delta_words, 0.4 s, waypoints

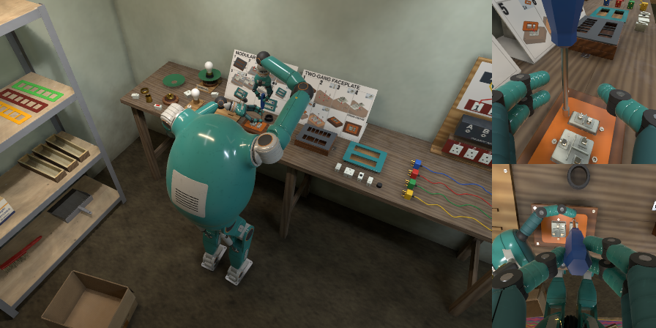R 84 1132 1539, 1 100 2, 93 0 -38, 14, tips 0 -15 145, 12 17 146, -12 15 146. L 77 1256 1531, 94 33 -11, -12 1 -99, 50, tips 0 34 145, 12 -33 147, -12 -33 147. Base. Camera 2171, 0 73 68, 100 0 0

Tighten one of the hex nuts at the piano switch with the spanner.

R left 2 up 3 near 2 ccw 35 close 13t500511496i500487496m500496499 L right 0 open 1t500500500i500500499m500500500 B500500500
